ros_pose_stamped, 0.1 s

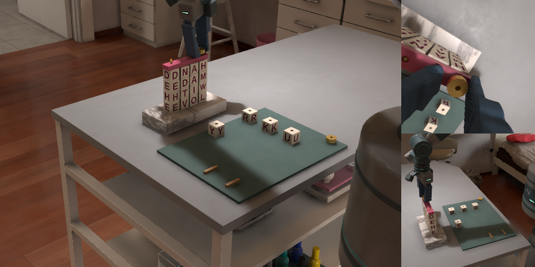R 742 -22 184, 8 -18 -98, 37 -91 19, 33. Base. Camera -387 827 679, 70 -53 -47, -59 -81 2
pose: {position: {x: 0.7418, y: -0.0216, z: 0.1835}, orientation: {x: 0.977, y: 0.191, z: 0.020, w: 0.095}}
gripper: {position: 0.0333}
base: {forward: 0.0000, left: 0.0000, turn_left: 0.000}

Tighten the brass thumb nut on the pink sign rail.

pose: {position: {x: 0.7434, y: -0.0244, z: 0.1835}, orientation: {x: 0.971, y: 0.220, z: 0.024, w: 0.093}}
base: {forward: -0.0001, left: 0.0001, turn_left: 0.000}
